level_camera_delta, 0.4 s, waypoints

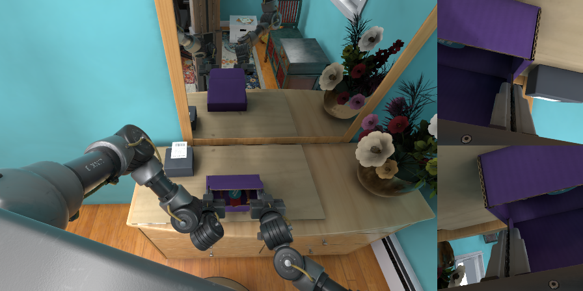R 157 740 352, -2 53 85, -100 -1 -2, 2. L -37 740 351, -2 55 83, -100 0 -2, 3. Base. Head 16 52. Camera 1584, 0 79 62, 100 0 0

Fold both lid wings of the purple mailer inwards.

R500500501500500500540 L500501500499500500501 B500500500
